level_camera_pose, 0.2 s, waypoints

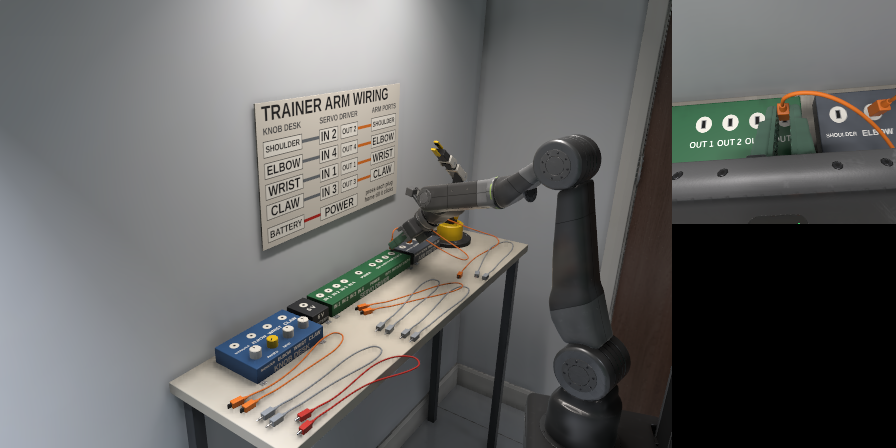R 167 573 1422, -56 70 43, 61 0 79, 11. Base. Camera 1463, 0 34 94, 100 1 0
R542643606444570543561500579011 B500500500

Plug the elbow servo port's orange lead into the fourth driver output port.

R542644606444571543561500579000
